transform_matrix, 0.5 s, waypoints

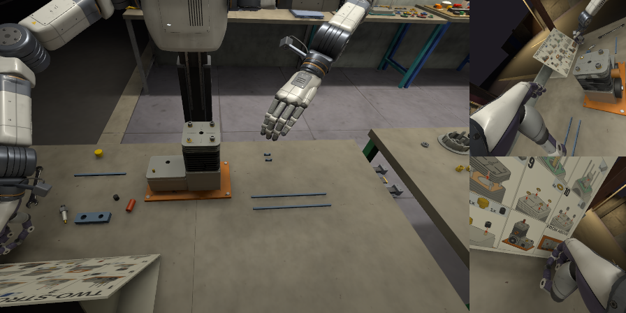R 715 -424 36, 6 -4 -100, 89 -46 7, 1, tips 18 34 106, 18 57 108, 6 44 64, -10 41 57, -22 41 52. L 547 252 272, 12 -12 -98, -69 70 -17, 96, tips 15 19 119, 21 -112 121, 4 -112 122, -12 -113 118, -28 -111 98. Base. Camera 993 80 626, -69 10 -72, 9 99 5
right matrix: 0.461 0.886 0.057 0.715 0.887 -0.459 -0.037 -0.424 -0.007 0.068 -0.998 0.036; gripper: 0.001; thumb: 0.018 0.034 0.106; index: 0.018 0.057 0.108; middle: 0.006 0.044 0.064; ring: -0.010 0.041 0.057; little: -0.022 0.041 0.052
left matrix: -0.712 -0.691 0.123 0.547 -0.702 0.702 -0.124 0.252 -0.001 -0.174 -0.985 0.272; gripper: 0.096; thumb: 0.015 0.019 0.119; index: 0.021 -0.112 0.121; middle: 0.004 -0.112 0.122; ring: -0.012 -0.113 0.118; little: -0.028 -0.111 0.098
base: 0.000 0.000 0.000

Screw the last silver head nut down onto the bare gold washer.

right matrix: 0.087 0.995 0.052 0.684 0.996 -0.086 -0.018 -0.343 -0.013 0.053 -0.998 0.090; gripper: 0.000; thumb: 0.018 0.041 0.103; index: 0.020 0.050 0.105; middle: 0.006 0.044 0.063; ring: -0.011 0.042 0.056; little: -0.021 0.041 0.052
left matrix: -0.715 -0.688 0.122 0.548 -0.699 0.704 -0.126 0.252 0.001 -0.175 -0.985 0.272; thumb: 0.015 0.020 0.119; little: -0.028 -0.110 0.098
